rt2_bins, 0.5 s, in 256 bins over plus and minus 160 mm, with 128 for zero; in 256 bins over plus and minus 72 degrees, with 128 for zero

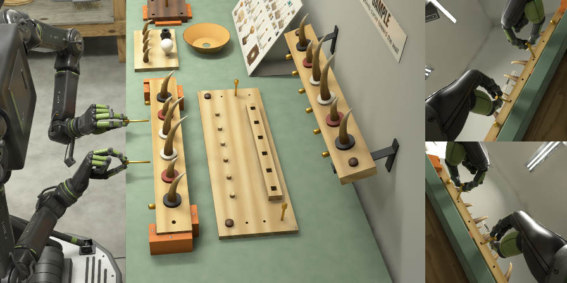R 318 -27 29, 100 -1 -1, 1 50 86, 4, tips 15 38 123, 24 57 125, 5 56 124, -10 43 56, -22 41 51. L 319 143 27, 100 0 0, 0 50 -86, 4, tips 15 -38 124, 24 -55 125, 5 -58 125, -11 -43 56, -22 -42 50. Base. Camera 420 -1076 1089, 10 72 -69, 99 -12 2

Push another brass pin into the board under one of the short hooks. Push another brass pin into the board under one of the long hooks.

0 131 128 128 128 124 129 255 128 128 128 128 128 128 128 128 128 128 128 128 128 128 128 130 126 129 129 126 127 255 128 128 128 128 128 128 128 128 128 128 128 128 128 128 128 128 128 128
